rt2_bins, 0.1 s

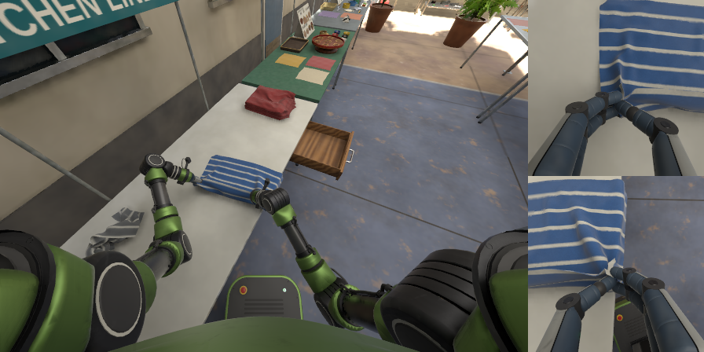R 491 0 871, 39 -13 -91, -30 -95 0, 0, tips 0 -8 144, 12 0 146, -12 1 145. L 602 346 872, 39 -12 -91, -30 -95 0, 0, tips 0 7 142, 12 0 145, -12 -2 145. Base. Head 0 55. Camera 105 1 1620, 57 0 -82, 0 -100 0

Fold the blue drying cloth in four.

0 134 126 133 128 126 126 255 128 128 128 128 128 128 128 128 128 135 126 133 126 126 126 255 128 128 128 128 128 128 128 128 128 128 128 128 128 128
